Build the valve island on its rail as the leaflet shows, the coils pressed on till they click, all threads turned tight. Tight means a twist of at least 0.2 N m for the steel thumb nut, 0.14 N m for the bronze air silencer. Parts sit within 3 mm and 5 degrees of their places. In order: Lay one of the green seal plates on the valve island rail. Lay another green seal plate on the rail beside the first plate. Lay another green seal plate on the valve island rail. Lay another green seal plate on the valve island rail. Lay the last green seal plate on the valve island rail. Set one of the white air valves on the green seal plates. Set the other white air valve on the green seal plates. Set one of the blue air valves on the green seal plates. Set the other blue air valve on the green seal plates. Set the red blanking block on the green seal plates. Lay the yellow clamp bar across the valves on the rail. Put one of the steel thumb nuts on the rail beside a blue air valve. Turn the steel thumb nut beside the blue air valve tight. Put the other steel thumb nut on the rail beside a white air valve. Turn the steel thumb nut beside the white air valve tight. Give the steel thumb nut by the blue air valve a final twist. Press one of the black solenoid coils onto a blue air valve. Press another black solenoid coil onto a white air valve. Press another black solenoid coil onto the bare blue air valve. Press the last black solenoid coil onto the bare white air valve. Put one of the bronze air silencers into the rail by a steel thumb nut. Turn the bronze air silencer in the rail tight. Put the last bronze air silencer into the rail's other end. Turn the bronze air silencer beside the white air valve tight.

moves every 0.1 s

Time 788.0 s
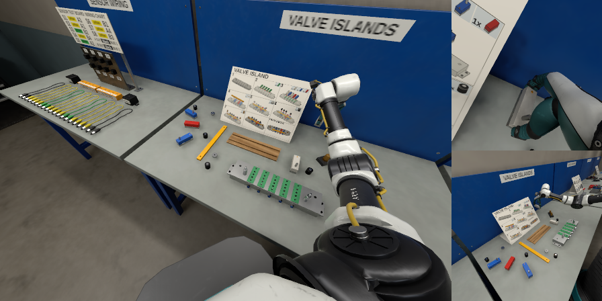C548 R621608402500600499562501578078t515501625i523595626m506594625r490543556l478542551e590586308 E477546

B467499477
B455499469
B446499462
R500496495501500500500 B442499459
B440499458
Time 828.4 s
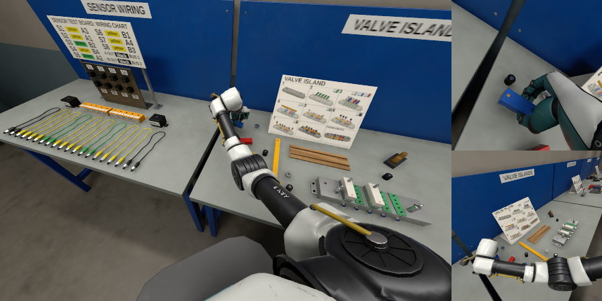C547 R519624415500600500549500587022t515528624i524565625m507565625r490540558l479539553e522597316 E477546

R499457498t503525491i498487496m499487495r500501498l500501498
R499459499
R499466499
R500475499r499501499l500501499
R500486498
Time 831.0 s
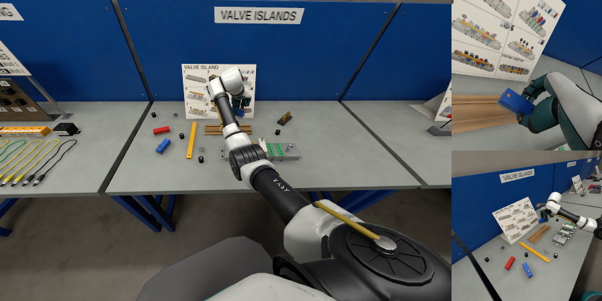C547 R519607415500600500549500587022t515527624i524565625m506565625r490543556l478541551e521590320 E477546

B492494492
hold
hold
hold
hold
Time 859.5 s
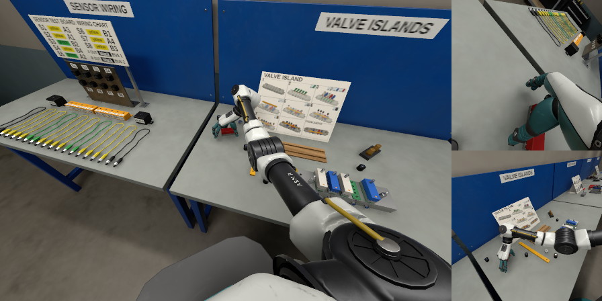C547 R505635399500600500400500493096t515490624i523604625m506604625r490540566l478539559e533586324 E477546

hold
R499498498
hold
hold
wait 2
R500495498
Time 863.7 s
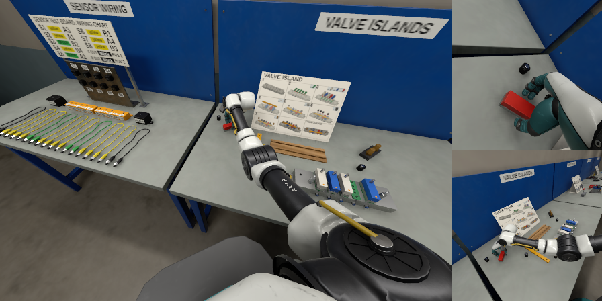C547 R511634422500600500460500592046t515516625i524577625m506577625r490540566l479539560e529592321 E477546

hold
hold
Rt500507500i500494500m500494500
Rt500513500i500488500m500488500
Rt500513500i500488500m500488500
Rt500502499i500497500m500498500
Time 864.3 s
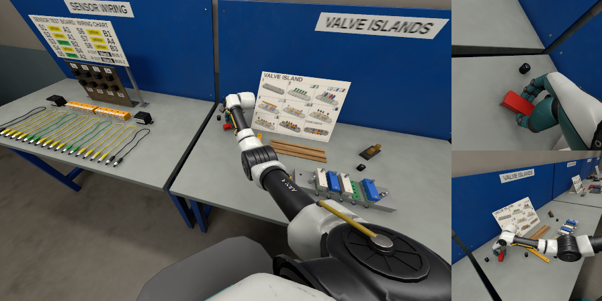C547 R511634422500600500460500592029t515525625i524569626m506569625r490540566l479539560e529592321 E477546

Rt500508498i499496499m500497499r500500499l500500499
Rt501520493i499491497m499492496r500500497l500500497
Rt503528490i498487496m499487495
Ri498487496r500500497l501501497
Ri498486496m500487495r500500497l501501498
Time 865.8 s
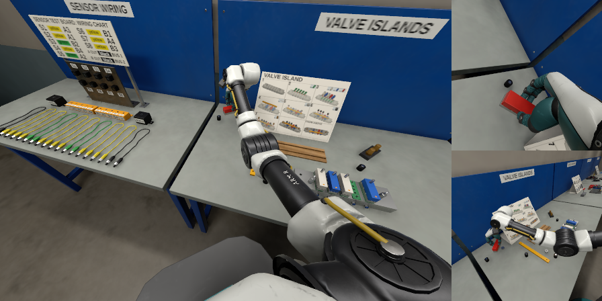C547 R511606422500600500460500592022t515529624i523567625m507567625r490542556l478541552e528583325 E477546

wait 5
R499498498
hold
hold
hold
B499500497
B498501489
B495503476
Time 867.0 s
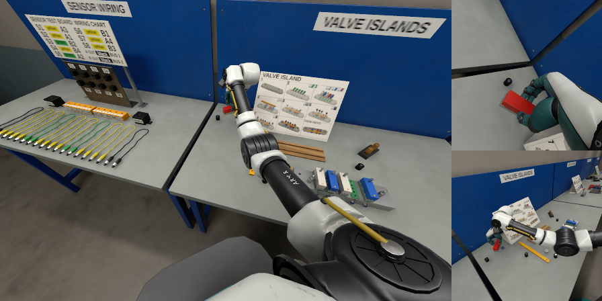C547 R511606421500600500460500592022t515529624i523567625m507567625r490543556l478542551e528583324 E477546

B493504464
B491505453
B488506443
B486507435
B486508430
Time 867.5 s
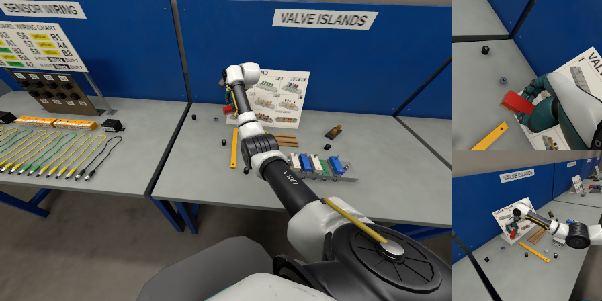C547 R511606421500600500460500592022t515529624i523567625m507567625r490543556l478542551e528584324 E477546

B486508426
B485508425
B485509425
B486508429
B487507433
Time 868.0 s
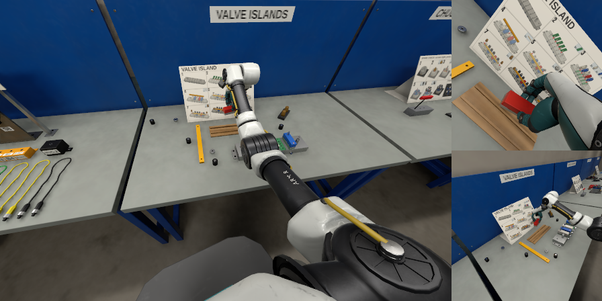C547 R511606421500600500460500592022t515529624i523567625m507567625r490543556l478542551e528583325 E477546

B488507440
B490506449
B492504460
B494503471
B497502484
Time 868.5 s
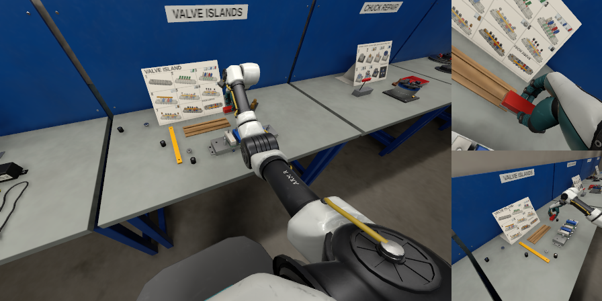C547 R511606422500600500460500592022t515529624i523567625m507567625r490543556l478542551e528583325 E477546

hold
hold
hold
hold
hold
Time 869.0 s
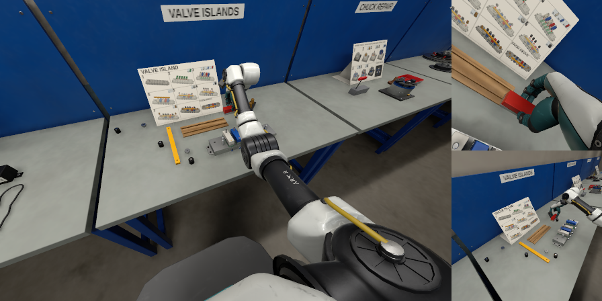C547 R511606421500600500460500592022t515529624i523567625m507567625r490543556l478542551e528583325 E477546

R503497495500506500500
R507498492500514500500
R511498489500521500500
R514498487500526500500
R516497486500528500500
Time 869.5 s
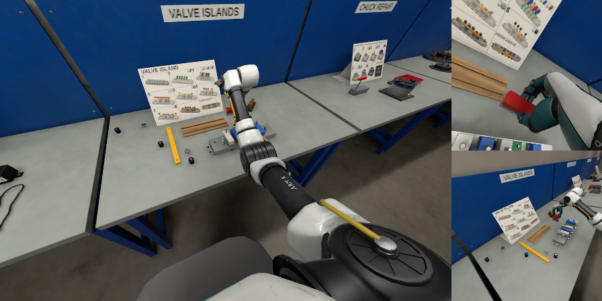C547 R516606418500600500487500599022t515529624i523567625m507567625r490543556l478542551e528590322 E477546

R517498485500530499500
R517497485500530499500
R517498485500530499500
R517498485500531500500
R517499485500531500500
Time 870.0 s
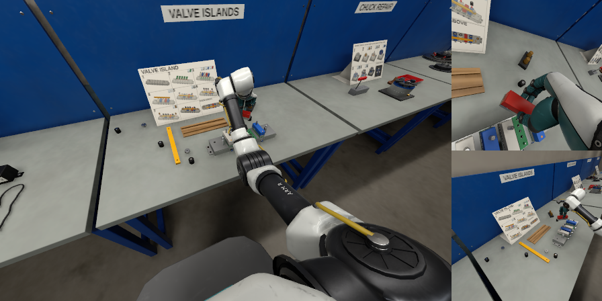C547 R525606411499600500542500591022t515529624i524566625m507567625r490543556l478542551e526596318 E477546

R517498486500530499500
R517499485500530499500t504525491
R517501485499530499500
R516504486499529500500
R514513488500525500500
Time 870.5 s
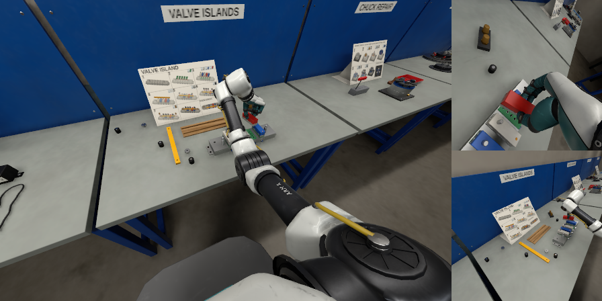C547 R534608404500600500583500555022t516529624i524567625m507566625r490543556l478542551e525595318 E477546

R511523490500519499500
R506528493499511499500
R501524497
R499514498
hold
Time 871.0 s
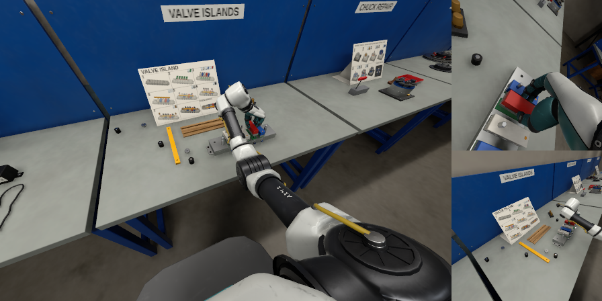C547 R538620401501600500592500539022t516529624i524567625m507566625r490543556l478542551e526599316 E477546

hold
Rt502525491m499487495
hold
R500497499
R500497500
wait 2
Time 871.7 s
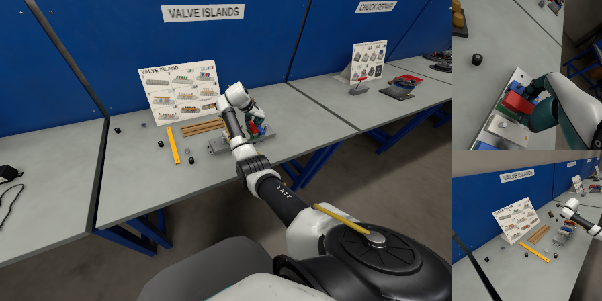C547 R538620401500600500592500539022t516529624i523567625m506566625r490543556l478542551e526598316 E477546

hold
R500502497501499500500
R499506496501498500500
R499506497500498500500
R499503498
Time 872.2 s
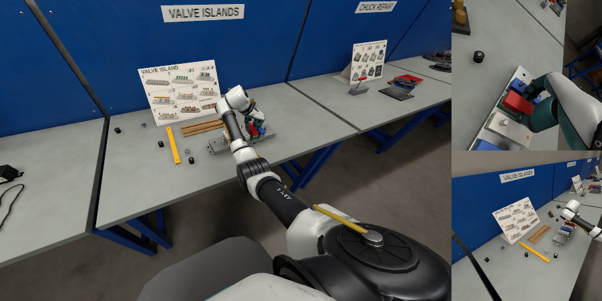C547 R537623401500600500591500541022t516529624i523567625m506566625r490543556l478542551e526601315 E477546

R500502499
R500502499t501524491i499486495
hold
hold
hold
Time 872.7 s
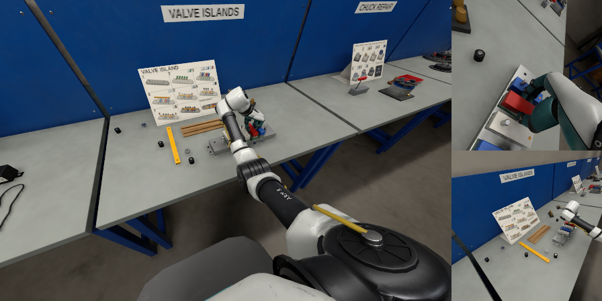C547 R538624401500600500591500541022t515529624i524566625m506566625r490543556l478542551e526601315 E477546

R499499498t501513497i499493499m500494498
Rt500501500i499500500m500500501
Rt500498500i500502500m500502500
R500499499t500497500i500504500m500504500
Rt500495500i500506500m500506500r500499502l500499501
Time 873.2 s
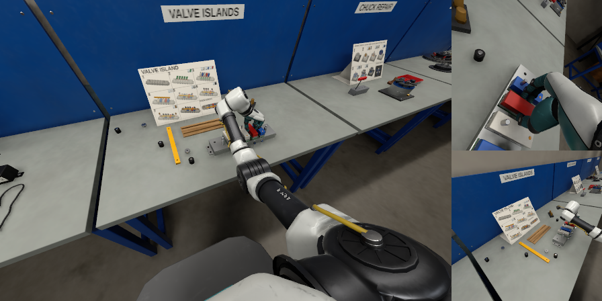C547 R538624401501600500591500541027t515526624i524569625m506567624r490543556l478542551e526601315 E477546

R500498499t500494500m500507500r500496504l501497503
R500490499t500494500i500502500m500508501r500499505l500499504
R500480499t500493500m500508501r500499503l500499503
R499470499m500503501r500501505l500501504
R499466498t499500500m500498500l501499504
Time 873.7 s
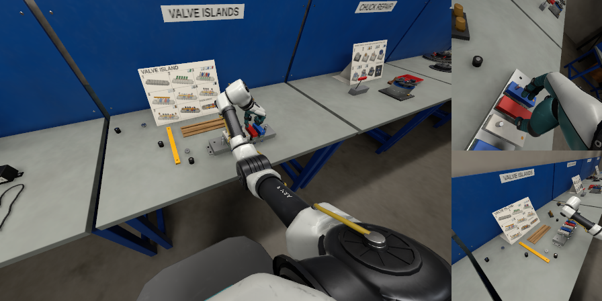C547 R538616401500600500591500541040t515518624i524572625m506576625r490541563l478540556e526598316 E477546

R499469498t500502500l501499504
R499476498r500500502
R500486499t500502500m500499500
Rr500499501
Rr500499501
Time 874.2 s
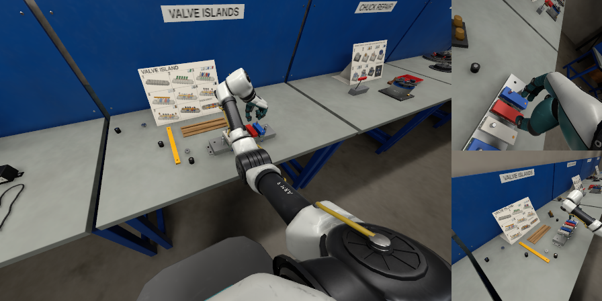C547 R538608401500600500591500541036t515521624i524572625m506573625r490540566l479539560e525594319 E477546

hold
R499498498
B502506500
B505516500
B508527500
B511537501
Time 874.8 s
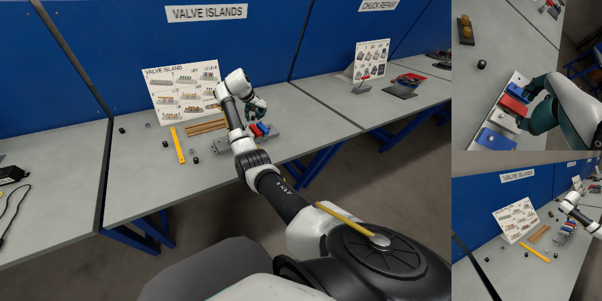C547 R536608401500600500591500541036t515521624i524572625m506573625r490540566l479539560e525594319 E477546

B513546501
B515553501
B517558502
B519561502
B519562502
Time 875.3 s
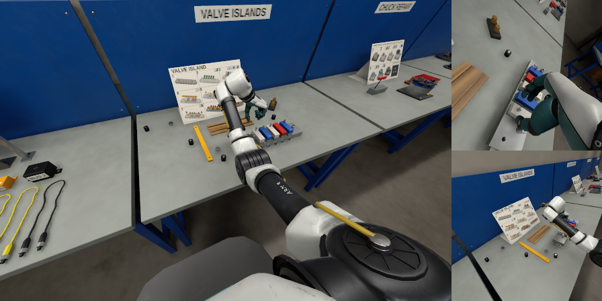C547 R537608401500600500591500541036t515521624i524572625m506573625r490540566l479539560e528594319 E477546

B518560502
B517557501
B515551501
B512544501
B510535501
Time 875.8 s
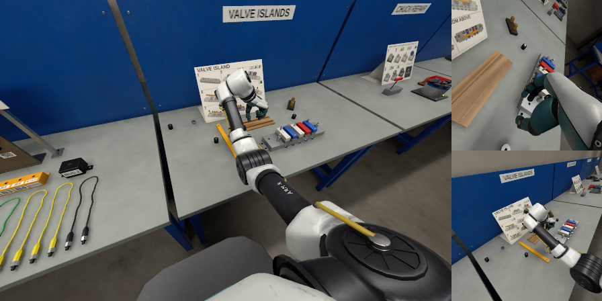C547 R538608401501600500591499541036t515521624i524572625m506573625r490540566l479539560e529595319 E477546

B507525501
B504514500
hold
hold
hold
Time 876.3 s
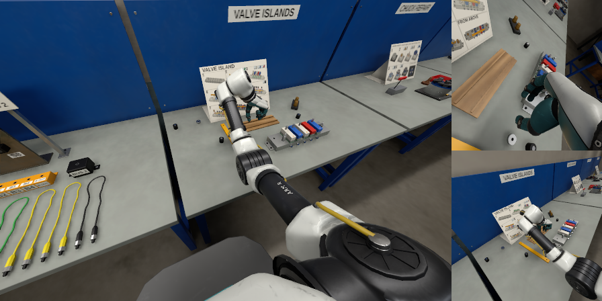C547 R538608401500600500591500541036t515521624i524572625m506573625r490540566l479539560e525595319 E477546

hold
hold
hold
hold
hold
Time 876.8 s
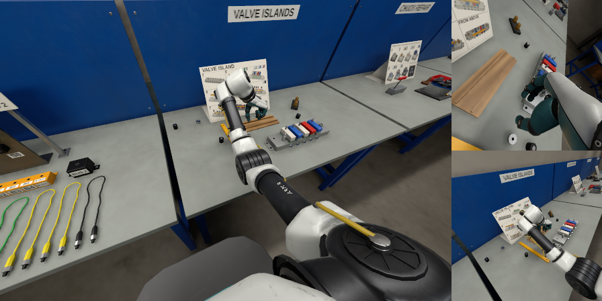C547 R538608401500600500591500541036t515521624i524572625m506573625r490540566l479539560e525594319 E477546

hold
hold
R487498497
R474498495
R461499493500501500500
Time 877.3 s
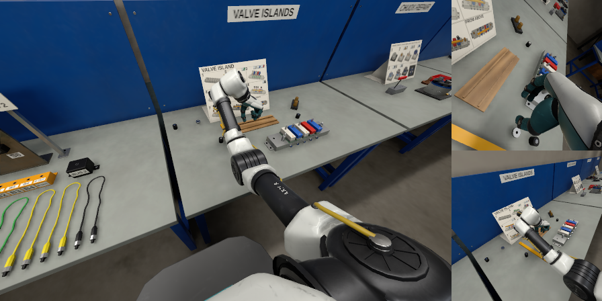C547 R530608400500600500591500541036t515521624i524572625m506573625r490540566l479539560e521594318 E477546

R454502493
R455516493500501500500
R463531494500501500500
R478541495
R491542497
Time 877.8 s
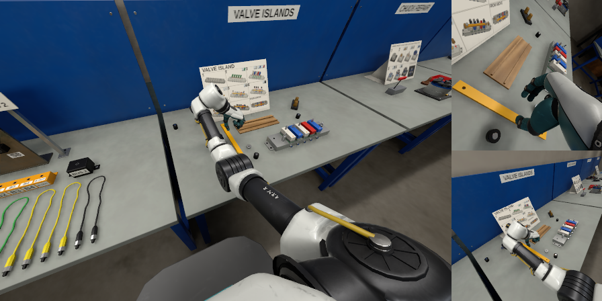C547 R513622398501600499592500540036t515521624i524572625m506573625r490540566l479539560e511594313 E477546

R498537498
R499527499
R499512499
hold
hold
hold
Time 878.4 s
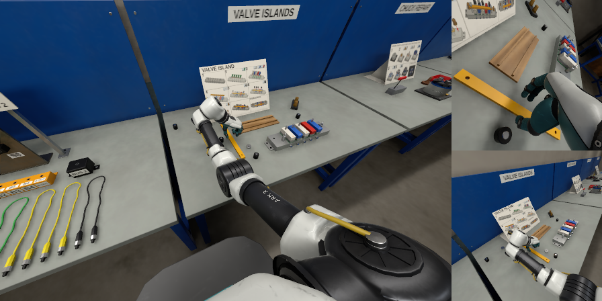C547 R512632398500600500592500540036t515521624i524572625m506573625r490540566l479539560e511598311 E477546

R500506498
R500513498
R500515498
R500512499
R500506499
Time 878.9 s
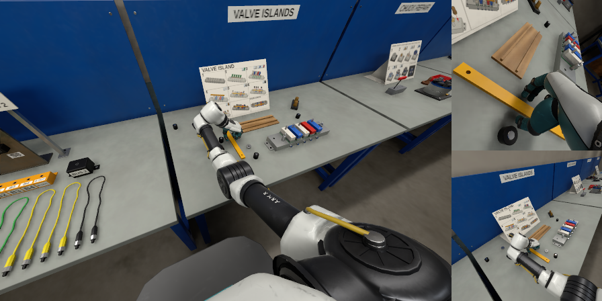C547 R512639397500600500592500540036t515521624i524572625m506573625r490540566l479539560e511599310 E477546

R500501498
hold
hold
Rt500511500i500489500m500488500
hold
R500500498500500500500t500512500i499488500m500488500
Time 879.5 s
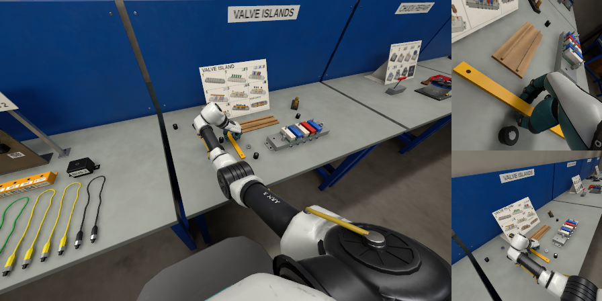C547 R512639398500600500592500540023t515527625i524564625m506564626r490540566l479539560e512599310 E477546

Rt500505500i499500500m500499500
Rt501506498i499499499m500499498r500500499l500500499
Rt501513496i499496498m499496497r500500497l500500497
Rt502516494i499493497m499493496l501500497
Ri499493498r500500497
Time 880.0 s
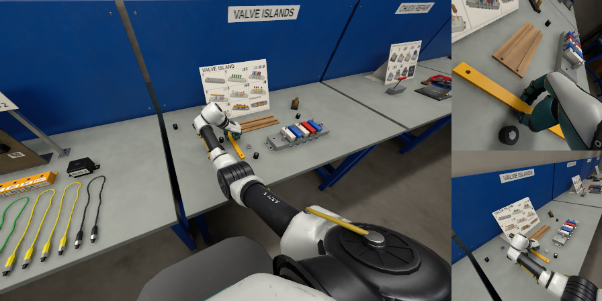C547 R512639398499600500592501540017t515530624i523562625m506562624r490540563l479539557e512600310 E477546

Rt501516495i499492498m500491497r500500497l501501497
R500499499m500492498
Rr500500497
Rr500500497l500500498
hold
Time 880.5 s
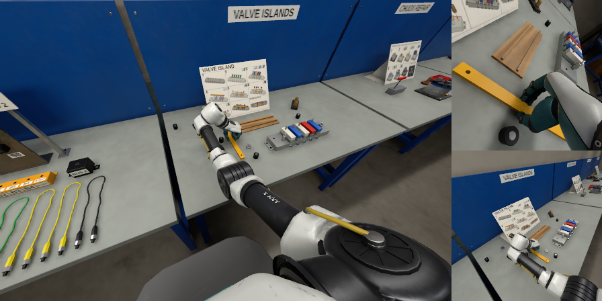C547 R512639398500600500592500539017t515529624i523561625m506561625r490540559l479540553e512599310 E477546

hold
R500497498r500501498l500501498
R500495498
R500487499
R499474499r499501499l500501499
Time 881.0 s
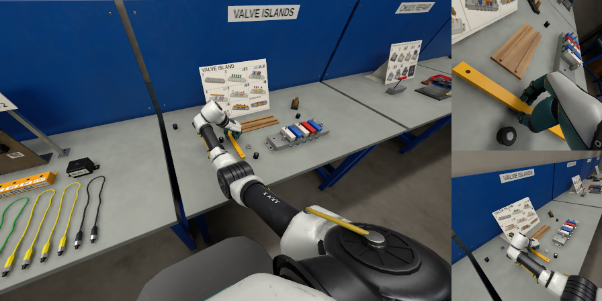C547 R513636397500600500592500540017t515529624i523562625m506562625r491541557l479541551e511599310 E477546

R500460499
R503448498500498500500
R516447499500492500500r500502499
R534455501500484500500
R549471502500478500500
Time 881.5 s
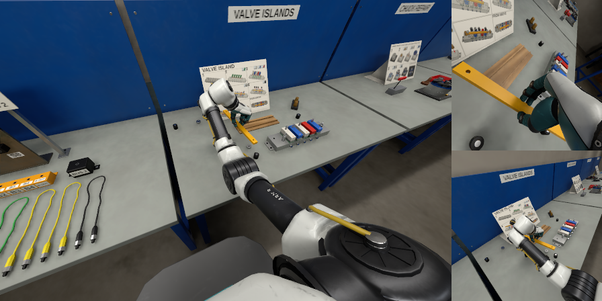C547 R523613398500600500584500554017t515530624i523562625m506562625r490543556l478542550e516598313 E477546

R557486502500473500500
R561495502500470500500
R562497501500470500500
R562497501501470499500
R561497501501470500500
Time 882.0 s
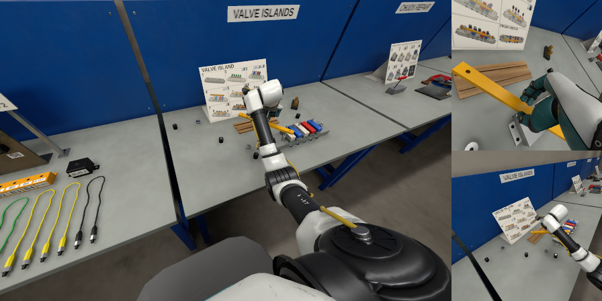C547 R552611400500600500549500587017t515530624i523562625m506562625r490543556l478542550e549607311 E477546

R561497502500470500500
R562497502500470500500
R561498502500470501500
R561497501500470501500
R559497501500472501500
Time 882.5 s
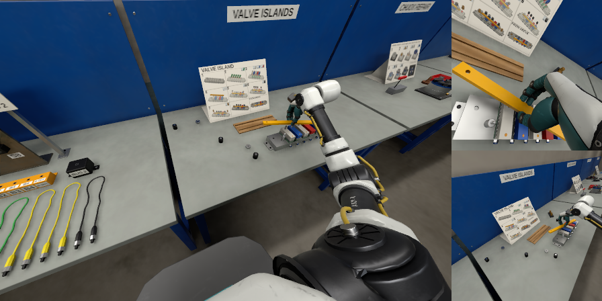C547 R587612401501600499488501599017t515530624i523562625m506562625r490543556l478542550e592592303 E477546

R555498502501475501500
R546501502501479501500
R530508500501485500500
R514512499500492500500
R505507498
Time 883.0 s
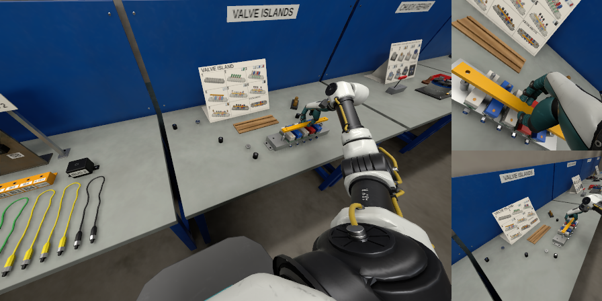C547 R605616402499600499461500592017t515530624i523562625m506562625r490543556l478542550e596582305 E477546

hold
hold
hold
hold
R499500498501500499500t500515496
R498502497501500498500
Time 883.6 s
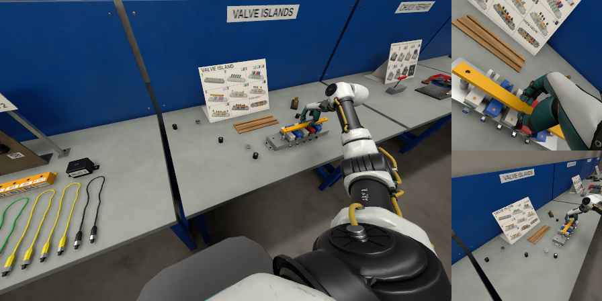C547 R605616402500600500461500592017t515530624i523562625m506562625r490543556l478542550e596582305 E477546

R499503497
R500503498
R499502498
R499502498
R499503498
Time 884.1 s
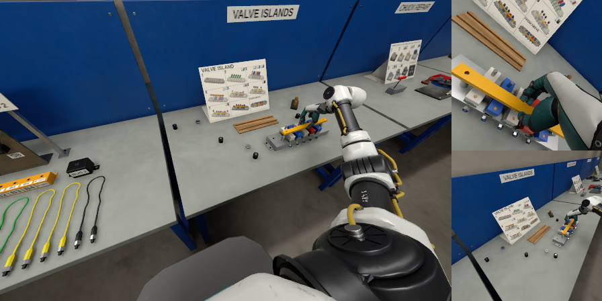C547 R605618403501600501461500592017t514529624i523561625m506562625r490543556l478542550e596583304 E477546

hold
R499502498
hold
hold
R499499498
R499497498500500500500
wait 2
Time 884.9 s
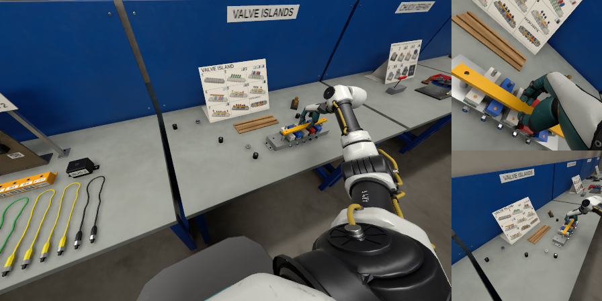C547 R605618402501600501461500592017t514529624i523561625m506562625r490543556l478542550e597583304 E477546

R498496498500502500500t502516495m499492496
R498494498501503499500
R498494498501502499500
hold
hold
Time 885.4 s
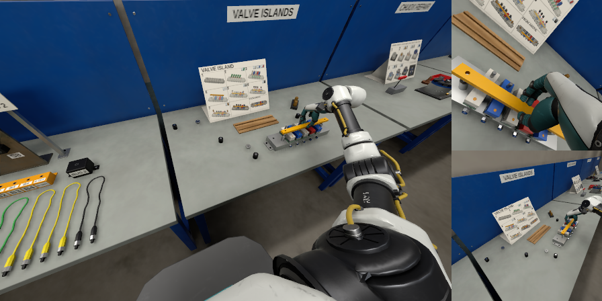C547 R605617402502600501464500593017t514529624i523561625m506561625r490543556l478542550e597583303 E477546

hold
R500497498500499501500
R500497498499498501500
hold
hold
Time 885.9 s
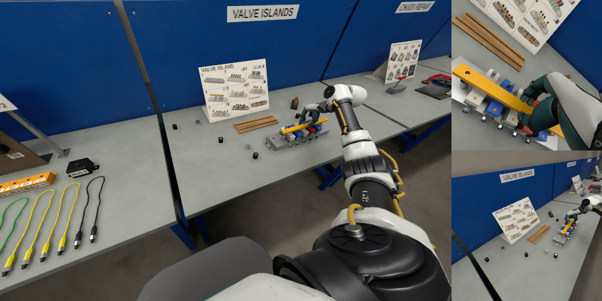C547 R605617402501600500462500593017t514529624i523561625m506561625r490543556l478542550e596583304 E477546

hold
hold
hold
R499497497
hold
hold
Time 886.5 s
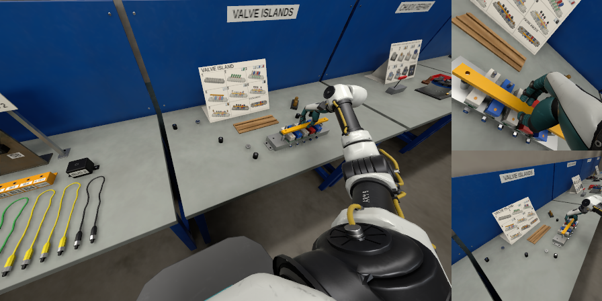C547 R605617402501600500462500593017t514529624i523561625m506561625r490543556l478542550e597583304 E477546

hold
R499498498500500501500
R499499498
R499500498
R499501498
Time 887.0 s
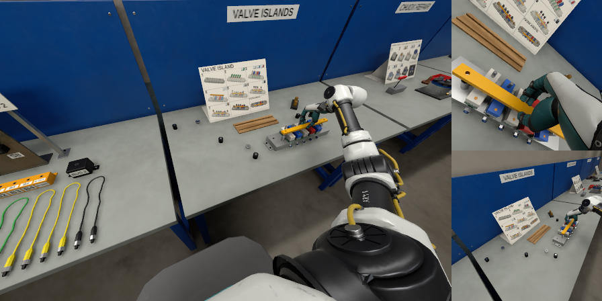C547 R605618402500600500462500593017t514529624i523561625m506561625r490543556l478542550e597583304 E477546

R499502497
R499502497
R500500498
hold
hold
hold
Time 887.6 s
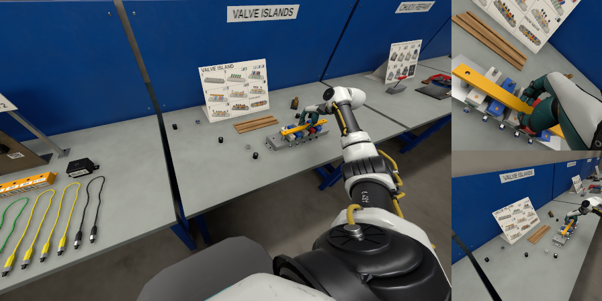C547 R605619402500600500462500593017t514529624i523561625m506561625r490543556l478542550e597584303 E477546

R499502498
R499505498
R499503497
hold
R499498498
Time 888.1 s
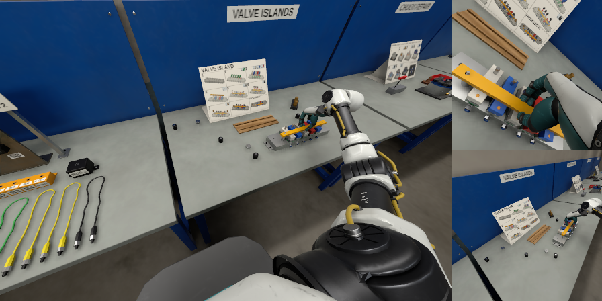C547 R605621402500600500462500593017t514529624i523561625m506562625r490543556l478542550e597584303 E477546

hold
Rt501512497i500494498m500494498
Rt500504499i500498499m500498499
R500497497t500499500i500501500m500501500
Rt500497500i499503500m500503500
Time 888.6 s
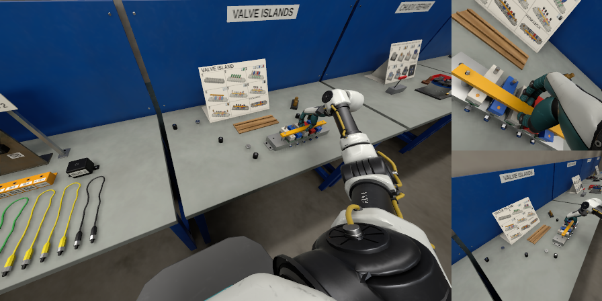C547 R605621402500600500462500593020t514528624i524563625m506563625r490543556l478542550e597584303 E477546

Rt500495500i500505500m500505500
Rt501495500i500507500m500507500r500498504l501498502
Rt501498500i500505500m500507500l500498505
Rm501506500r500498507l500499504
Rm501505500r500500504l500499506
